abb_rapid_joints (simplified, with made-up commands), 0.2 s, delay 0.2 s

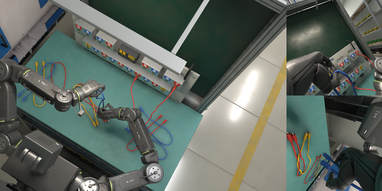R joints 69 47 -70 104 -53 60 35, 469 -28 184, 42 79 -44, -91 35 -22, 14, tips 14 21 90, 14 58 92, 5 37 62, -8 34 56, -18 32 50. L joints 123 33 -87 125 56 -70 92, 467 -27 412, 45 -33 -83, -82 21 -53, 0, tips 15 -30 90, 16 -44 92, 5 -38 52, -8 -36 47, -18 -35 43. Torso joints 656. Base. Camera 18 -312 1710, 38 8 -92, 49 -86 13
T_ROB_R: MoveAbsJ [69.0,46.6,-69.9,104.4,-52.6,60.3,35.4], v10, fine, tool0;
T_ROB_R: g_MoveTo 14.1;
T_ROB_R: Set_thumb [14.2,20.7,90.4];
T_ROB_R: Set_index [14.2,58.0,91.7];
T_ROB_R: Set_middle [4.8,36.7,62.0];
T_ROB_R: Set_ring [-8.2,34.0,56.0];
T_ROB_R: Set_little [-17.6,32.5,49.6];
T_ROB_L: MoveAbsJ [122.9,33.2,-87.3,125.1,56.0,-70.2,92.1], v10, fine, tool0;
T_ROB_L: g_MoveTo 0.0;
T_ROB_L: Set_thumb [14.7,-30.0,90.3];
T_ROB_L: Set_index [16.3,-44.0,91.6];
T_ROB_L: Set_middle [5.5,-37.5,52.5];
T_ROB_L: Set_ring [-8.4,-35.7,47.3];
T_ROB_L: Set_little [-18.2,-34.9,42.5];
Set_torso [655.8];
Set_base [0.0,0.0,0.0];

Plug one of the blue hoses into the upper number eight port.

T_ROB_R: MoveAbsJ [70.2,45.8,-71.4,103.9,-52.7,59.4,35.2], v30, fine, tool0;
T_ROB_R: g_MoveTo 14.5;
T_ROB_R: Set_thumb [14.2,20.6,90.4];
T_ROB_R: Set_index [13.5,58.4,91.5];
T_ROB_R: Set_middle [4.8,36.8,61.9];
T_ROB_R: Set_ring [-8.2,34.0,55.8];
T_ROB_R: Set_little [-17.4,32.5,49.7];
T_ROB_L: MoveAbsJ [122.9,33.3,-87.3,125.1,56.0,-70.1,92.1], v10, fine, tool0;
T_ROB_L: Set_thumb [16.4,-46.3,81.0];
T_ROB_L: Set_index [18.7,-29.9,82.1];
T_ROB_L: Set_middle [5.5,-37.6,52.4];
T_ROB_L: Set_ring [-8.9,-35.1,47.0];
T_ROB_L: Set_little [-17.6,-34.2,43.1];
Set_base [-0.1,0.0,0.0];
